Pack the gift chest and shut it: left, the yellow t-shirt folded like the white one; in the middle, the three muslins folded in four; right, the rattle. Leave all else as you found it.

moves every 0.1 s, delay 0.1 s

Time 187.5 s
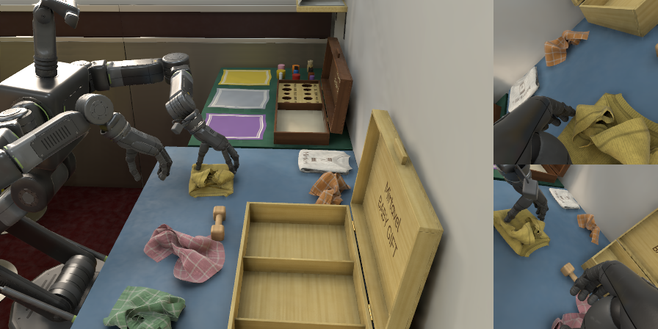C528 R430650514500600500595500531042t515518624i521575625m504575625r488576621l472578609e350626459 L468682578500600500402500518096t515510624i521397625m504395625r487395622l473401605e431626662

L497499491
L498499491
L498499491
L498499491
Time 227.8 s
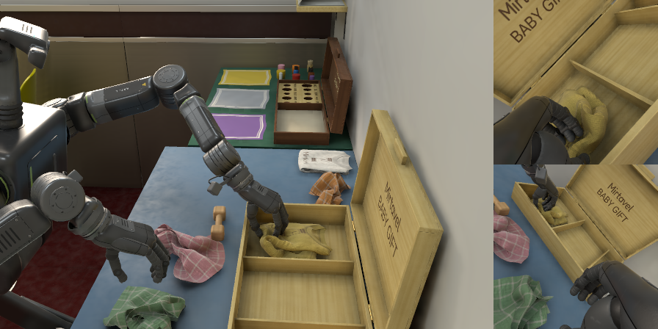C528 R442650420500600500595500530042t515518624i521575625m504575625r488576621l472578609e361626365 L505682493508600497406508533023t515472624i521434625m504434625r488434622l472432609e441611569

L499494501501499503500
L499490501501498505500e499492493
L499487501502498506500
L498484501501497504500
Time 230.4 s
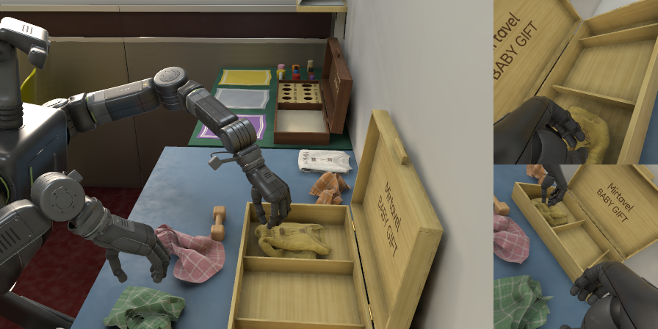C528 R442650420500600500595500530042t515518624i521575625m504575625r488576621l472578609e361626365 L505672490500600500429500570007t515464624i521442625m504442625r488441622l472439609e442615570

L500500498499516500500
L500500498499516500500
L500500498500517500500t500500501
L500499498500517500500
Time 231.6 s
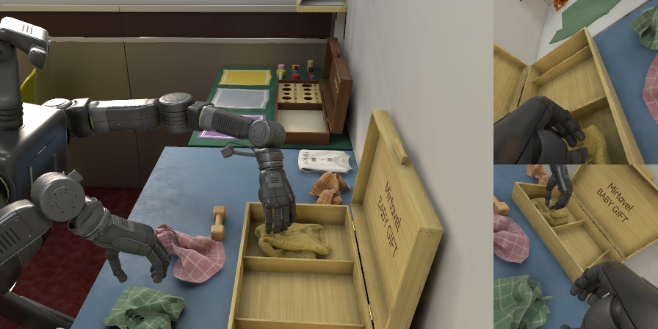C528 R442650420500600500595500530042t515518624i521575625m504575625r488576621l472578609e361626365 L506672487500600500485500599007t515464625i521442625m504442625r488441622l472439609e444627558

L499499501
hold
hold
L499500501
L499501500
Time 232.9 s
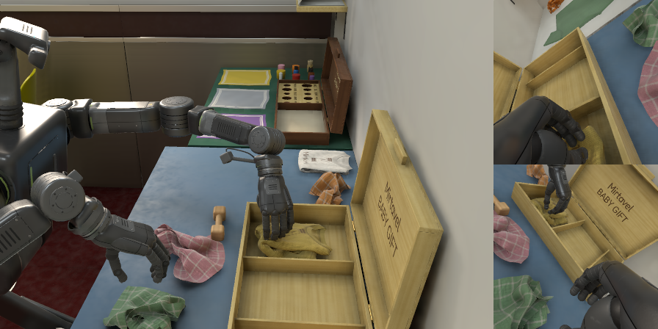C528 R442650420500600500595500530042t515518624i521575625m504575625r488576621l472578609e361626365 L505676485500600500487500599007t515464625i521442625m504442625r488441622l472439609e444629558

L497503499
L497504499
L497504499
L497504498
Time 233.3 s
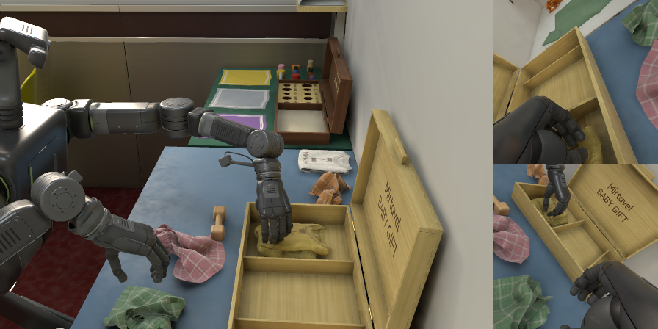C528 R442650420500600500595500530042t515518624i521575625m504575625r488576621l472578609e361626365 L504678484500600500487500599007t515464625i521442625m504442625r488441622l472439609e445630558

L497504498
L496504498
L496504499
L496503499
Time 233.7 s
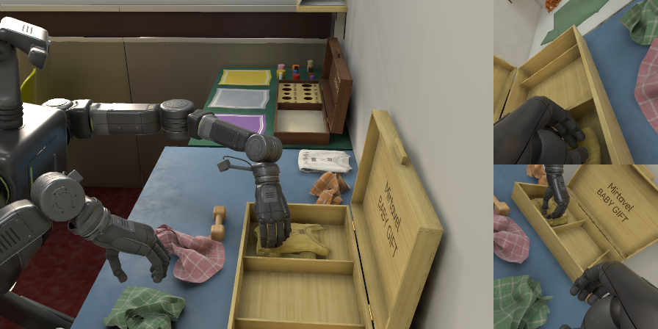C528 R442650420500600500595500530042t515518624i521575625m504575625r488576621l472578609e361626365 L503681483500600500487500599007t515464625i521442625m504442625r488441622l472439609e444631558

L496503498
L496503498
L496503498e500499498
L496503498
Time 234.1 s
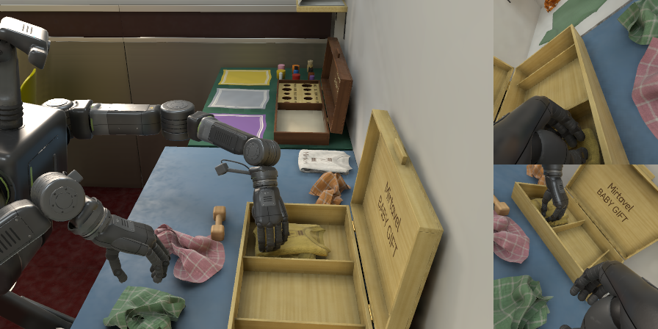C528 R442650420500600500595500530042t515518624i521575625m504575625r488576621l472578609e361626365 L502683482500600500487500599007t515464625i521442625m504442625r488441622l472439609e444632559

L496502497
L496503497
L496502497
L496502497t500500499
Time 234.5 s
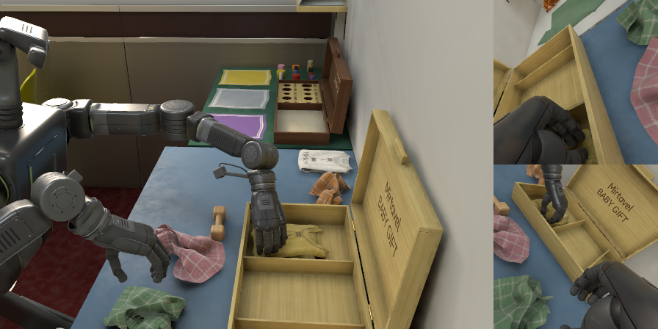C528 R442650420500600500595500530042t515518624i521575625m504575625r488576621l472578609e361626365 L501684481501600500487500599007t515464625i521442625m504442625r488441622l472439609e444632558

L496502497
L496502498
L496501498
Lm499499500
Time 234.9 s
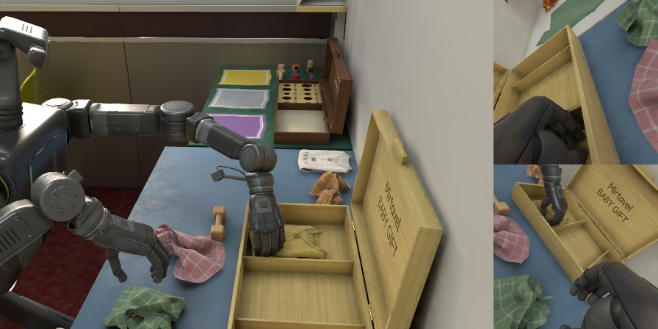C528 R442650420500600500595500530042t515518624i521575625m504575625r488576621l472578609e361626365 L499685479501600500487500599007t515465624i521442625m504443625r488441622l472439609e444632558

hold
hold
Lt500498500i500501500m501500500r500505500l500505500
Lt501494498i500503499m501501500r500506500l500506500
L499498501t501494498m500501500r500504500l500504500
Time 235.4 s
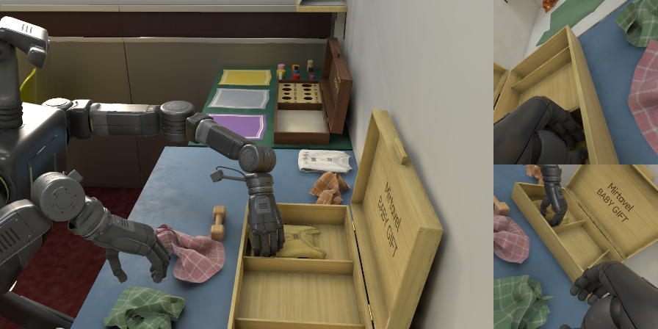C528 R442650420500600500595500530042t515518624i521575625m504575625r488576621l472578609e361626365 L499685479501600500487500599005t515463624i521444625m504443625r488445622l472443609e444632558

L500494501t500501500i500497500m500497501r500497500l500496500
L500488501t499510502i500491501m500491501r500493499l499490500
L501480502t499513502i500489501m500489501r500488500l500491500
L501474502t500510501r500492500l500492500
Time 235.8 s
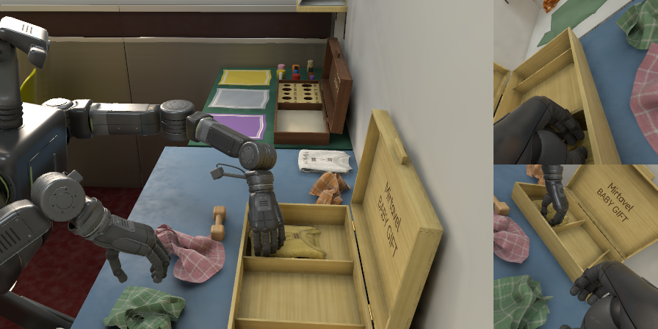C528 R442650420500600500595500530042t515518624i521575625m504575625r488576621l472578609e361626365 L499682479500600500487500599013t515466624i521438625m504438625r488441621l471437609e444632558

L501471503r500494500l501494500
L499472503500499501500r500497500e499484499
L499473505499496501500e499483505
L498476507500492500500
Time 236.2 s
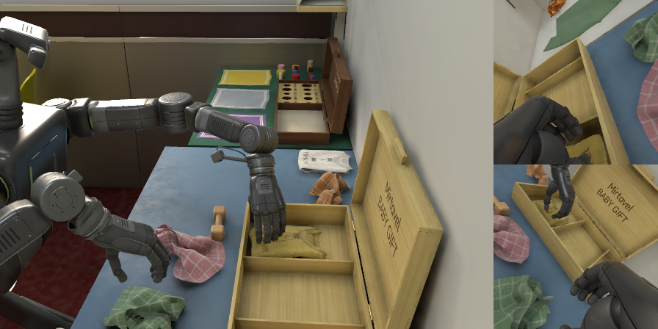C528 R442650420500600500595500530042t515518624i521575625m504575625r488576621l472578609e361626365 L500669480500600500484500599026t515473624i521433625m504432626r488432622l472430609e444624559

L497478509500488500500
L497478511500485500500
L496480512500483500500
L495483512499482500500
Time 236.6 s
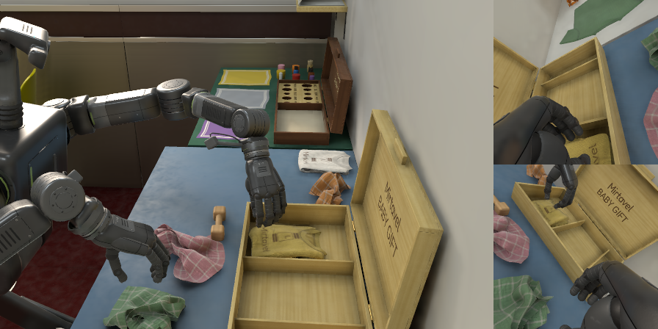C528 R442650420500600500595500530042t515518624i521575625m504575625r488576621l472578609e361626365 L499661484500600500464500593026t515473624i521433625m504432626r488432622l472430609e443617567

L495486512500482500500
L495488512500483500500e494479512
L495489511500484500500
L494491511500485500500
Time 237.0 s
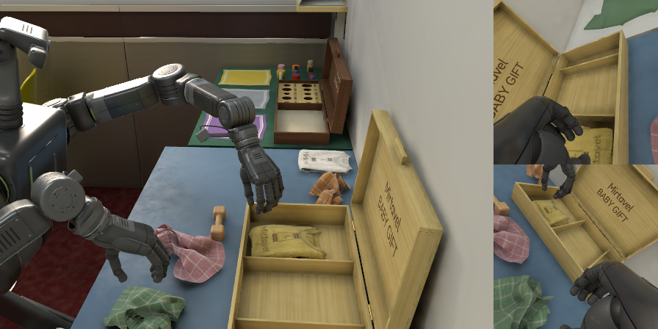C528 R442650420500600500595500530042t515518624i521575625m504575625r488576621l472578609e361626365 L497656488500600500445500583026t515473624i521433625m504432626r488432622l472430609e441611572

L494493511500486500500
L493493510500486500500
L493493511500486500500
L492494510500487500500
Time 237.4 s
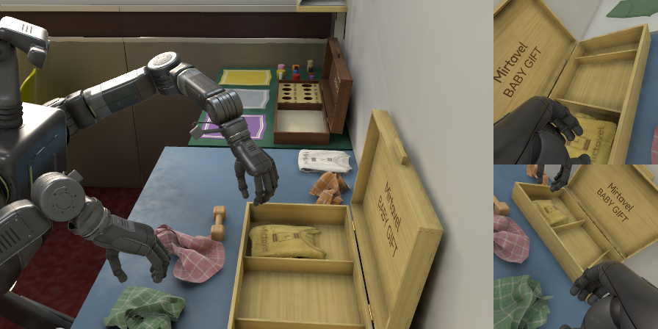C528 R442650420500600500595500530042t515518624i521575625m504575625r488576621l472578609e361626365 L495653492500600500427500568026t515473624i521433625m504432626r488432622l472430609e437602577

L492496509500488500500
L493497508500490500500e494488503
L495499506500493500500
L497499504500496500500
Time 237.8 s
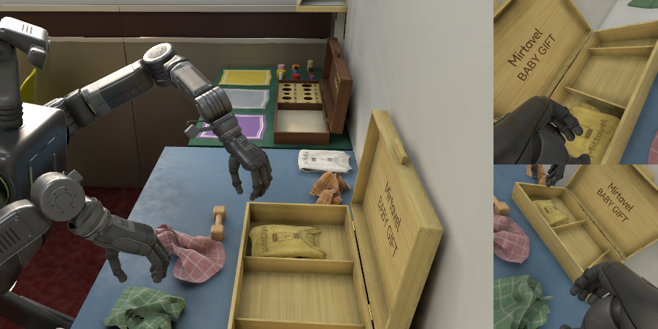C528 R442650420500600500595500530042t515518624i521575625m504575625r488576621l472578609e361626365 L492653495500600500418500558026t515473624i521433625m504432626r488432622l472430609e435599579

hold
hold
hold
L499499501 B498502500
B491509500
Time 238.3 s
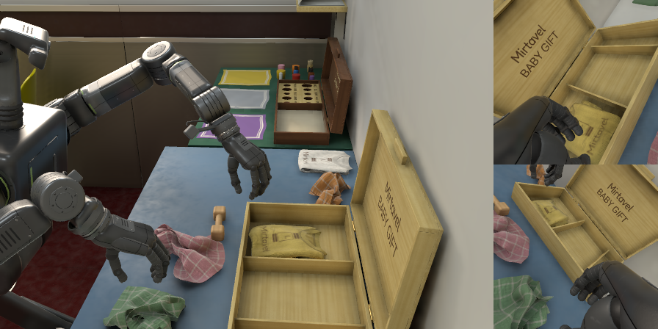C528 R442650420500600500595500530042t515518624i521575625m504575625r488576621l472578609e362626365 L492653495500600500417500556026t515473624i521433625m504432626r488432622l472430609e434597579

B480519500
B470529500
B463536500
B460539500
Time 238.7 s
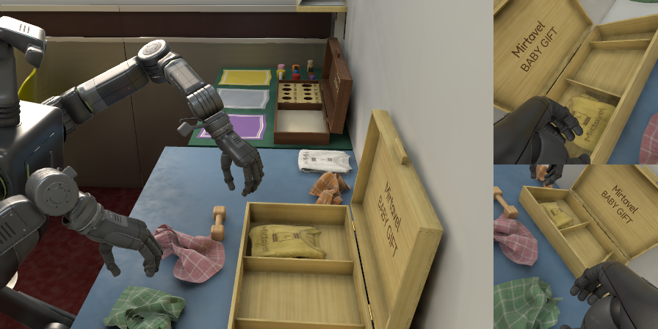C528 R436650427500600500595500530042t515518624i521575625m504575625r488576621l472578609e355626373 L485653503500600500417500556026t515473624i521433625m504432626r488432622l472430609e427597588

B462537500
B468531500
B478521500
B489510500
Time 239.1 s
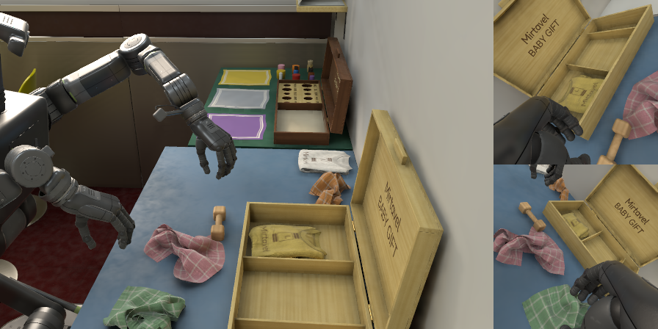C528 R419649447501600499595500530042t515518624i521575625m504575625r488576621l472578609e338626392 L468652523500600499417500556026t515473624i521433625m504432626r488432622l472430609e411598606

hold
hold
hold
hold
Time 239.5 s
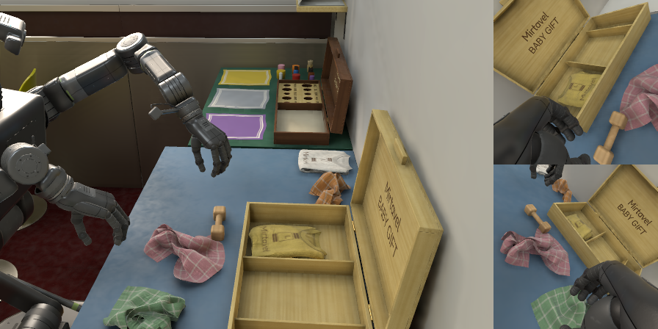C528 R418650447500600500595500530042t515518624i521575625m504575625r488576621l472578609e338626393 L468653523500600500417500556026t515473624i521433625m504432626r488432622l472430609e411598607

hold
hold
hold
hold
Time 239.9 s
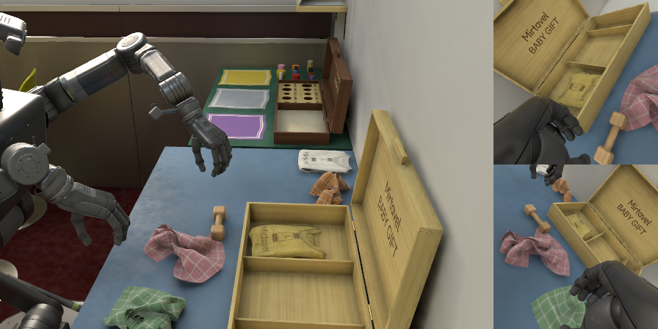C528 R418650448500600500595500530042t515518624i521575625m504575625r488576621l472578609e338626393 L468652523500600500417500556026t515473624i521433625m504432626r488432622l472430609e410597607

R501499501500503500500t500504500i500496500m500496500r500496500l500497500
R502498502500506500500t500509500i500490500m500490500r500491500l500491500
R504498503500509500500t500504500i500498500m500499500r500494500l500494500 L499498502
R506499504500512500500t501514497i500493499m500497499r500494500l500494500 L499498502
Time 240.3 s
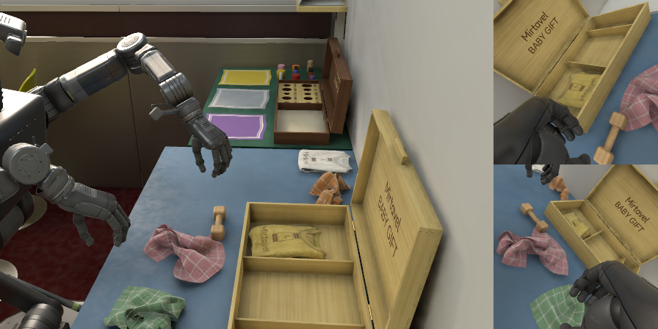C528 R419650448500600500597500525030t515524624i521569626m504569626r488570621l472572609e339626393 L468653523500600500417500556026t515473624i521433625m504432626r488432622l472430609e410597607

R508499504500516500500t500503500i500496500m500496500r500497500
R509499504499518500500t500502500r500497500
R510499504499519500500t500500501i500499500m499500500
R510500504500519499500t501514496i500492497m500497498
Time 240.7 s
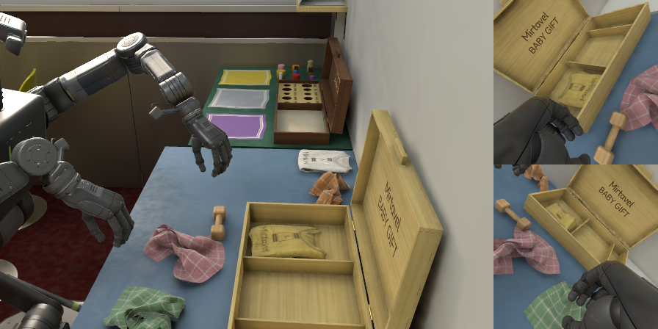C528 R423650449500600500600500502021t515529624i521565625m504566625r488566621l472568609e347625394 L468653523500600500417500556026t515473624i521433625m504432626r488432622l472430609e410597607

R510500504500518499500t500501500i500498500m500498500
R509500504500518500500t499496501i500502501m500499501
R509500504500517500500t499492502
R509500504500517500500
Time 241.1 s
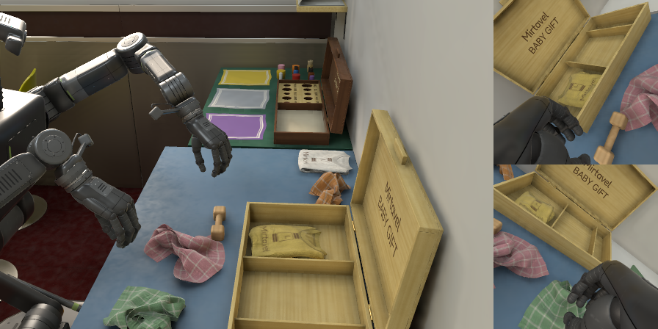C528 R427650450500600500597500475017t515531624i521563625m504565625r488565621l472568609e356623397 L468653523500600500417500556026t515473624i521433625m504432626r488432622l472430609e410597607

R509501503499516500500i500501500
R509501503499516500500e521492510
R509501503500516500500
R509501503500515500500
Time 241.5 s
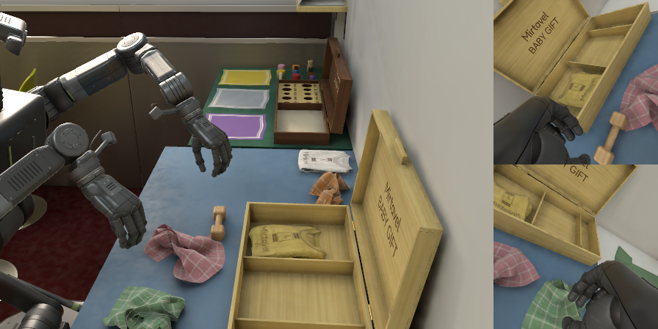C528 R431651451500600500590500456020t515529624i521564625m504565626r488565621l472568609e363621400 L468653523500600500417500556026t515473624i521433625m504432626r488432622l472430609e410597607

R508502503500514500500
R508502503499514500500
R508502503500513500500
R508502503500513500500e516495511
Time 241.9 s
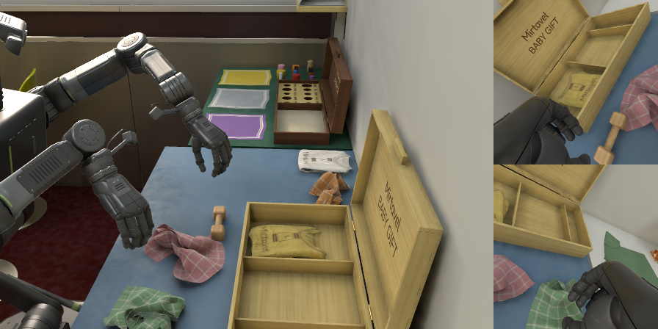C528 R435652452500600500578500438021t515529624i521564625m504565626r488565621l472568609e370620404 L468653523500600500417500556026t515473624i521433625m504432626r488432622l472430609e410597607

R508502503500512500500e513488511
R508502503499512500500e512485511
R507502503500511500500e511487511
R507503503500511500500e510488510
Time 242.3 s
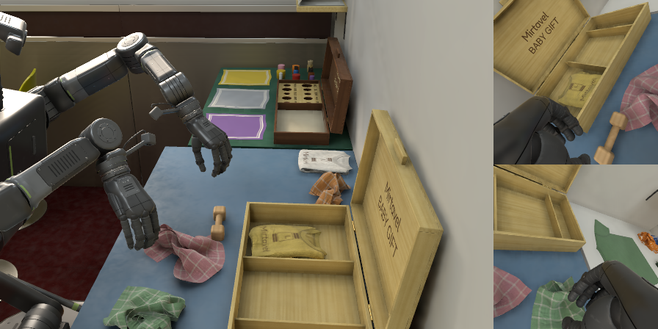C528 R439654453500600500564500423021t515529624i521564625m504565626r488565621l472568609e377615410 L468652523500600500417500556026t515473624i521433625m504432626r488432622l472430609e410597607

R507503502500511500500e509487510
R507504502500510500500e509486511
R508503502500509499500e509489511
R507503502499509499500e510493510
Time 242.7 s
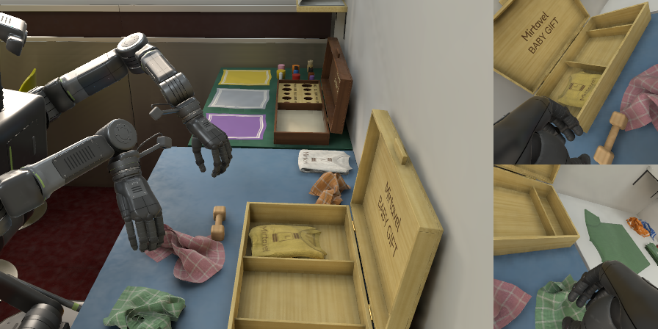C528 R443656453500600500551500414021t515529624i521564625m504565626r488565621l472568609e380609414 L468653523500600500417500556026t515473624i521433625m504432626r488432622l472430609e410597607

R507504501499509500500e511496511
R507505502500508500500e510497510
R506505502500507500500e509496509
R506505501500507500500e509496510
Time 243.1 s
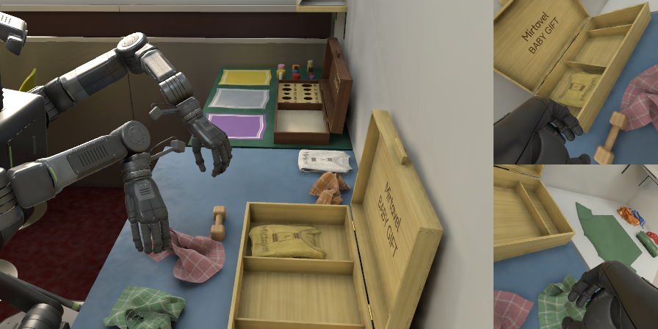C528 R446658454500600500541500409021t515529624i521564625m504565626r488565621l472568609e383608417 L468652523500600500417500556026t515473624i521433625m504432626r488432622l472430609e410597607

R506505501500506500500e506494510
R506505501500506500500e507495510
R507505501500505500500e508497510
R507506501500505500500e507498509
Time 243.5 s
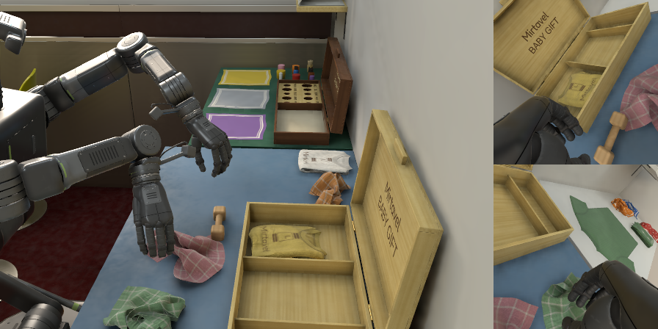C528 R449661454500600500532500405021t515529624i521564625m504565626r488565621l472568609e387606422 L468653523500600500417500556026t515473624i521433625m504432626r488432622l472430609e411598607

R506505501500504499500
R505506501500504499500
R506506501500503500500
R506507500500502500500
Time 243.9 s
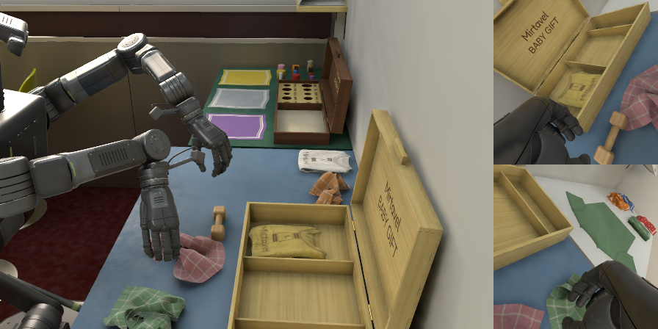C528 R452664454500600500526500404021t515529624i521564625m504565626r488565621l472568609e389606424 L468653523500600500417500556026t515473624i521433625m504432626r488432622l472430609e410598607

R505507500500502500500
R505507500
R505508500
R506510500
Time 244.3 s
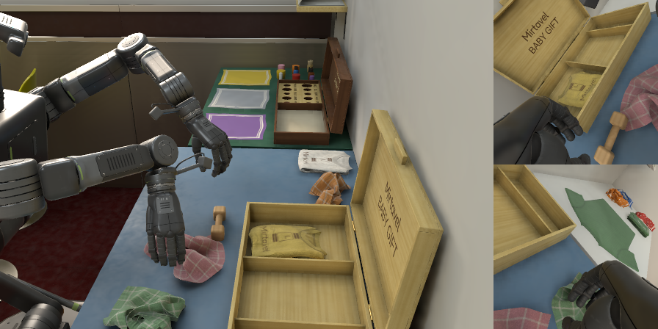C528 R455668454500600500524500403021t515529624i521564625m504565626r488565621l472568609e391608426 L468653523500600500417500556026t515473624i521433625m504432626r488432622l472430609e410598607

R506515500
R506521500
R504525500
R502525500
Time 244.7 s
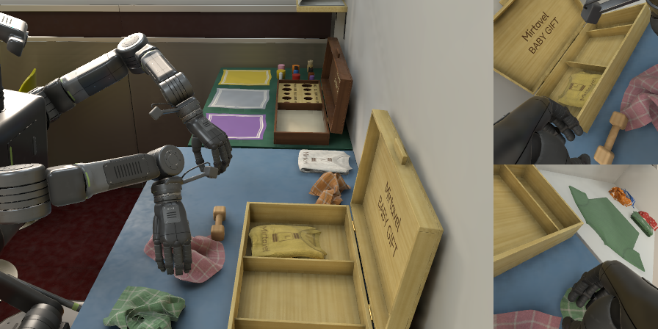C528 R458675454500600500524500403021t515529624i521564625m504565626r488565621l472568609e394612427 L468653523500600500417500556026t515473624i521433625m504432626r488432622l472430609e410598607

R500522500
R499518501
R499512501
R499508501
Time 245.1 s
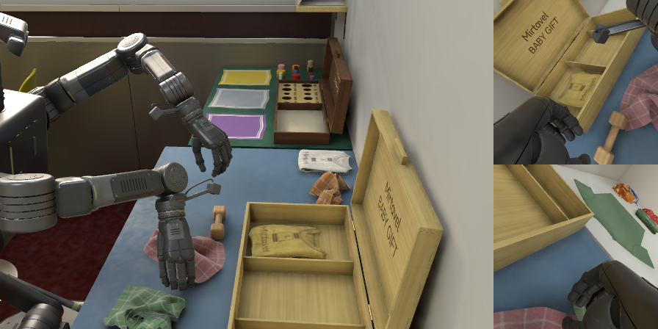C528 R458685454500600500524500403021t515529624i521564625m504565626r488565621l472568609e395617428 L468653523500600500417500556026t515473624i521433625m504432626r488432622l472430609e410598607

R499503500
hold
R499499500
hold
